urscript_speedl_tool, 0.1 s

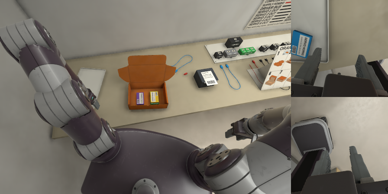R 407 637 144, 1 100 1, 98 0 -22, 38. L -312 707 334, 2 100 0, 97 -2 -23, 67. Base. Camera 827, 0 88 48, 100 0 0

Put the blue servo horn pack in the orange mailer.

speedl(in_tool([0.000, 0.000, 0.000, 0.00, 0.00, 0.00]), a=5) # right
rq_move(151) # right
speedl(in_tool([-0.174, -0.228, 0.014, 0.03, 0.01, 0.51]), a=5) # left
rq_move(73) # left
set_base([0.000, 0.000, 0.00])
